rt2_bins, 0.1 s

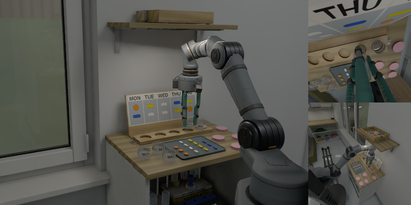R 368 -483 858, 0 1 -100, -27 -96 -1, 44. Base. Camera 183 742 1253, 26 -93 -25, -96 -27 2

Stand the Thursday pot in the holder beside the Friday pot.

0 127 126 128 128 128 128 172 128 128 128
